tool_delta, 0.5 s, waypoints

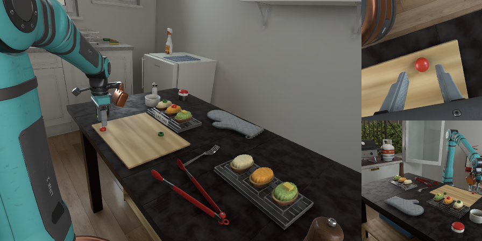R -300 418 806, 0 100 0, -56 0 83, 44. Camera 474, 3 44 90, 100 -8 0

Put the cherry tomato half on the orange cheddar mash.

R501500532500501500491
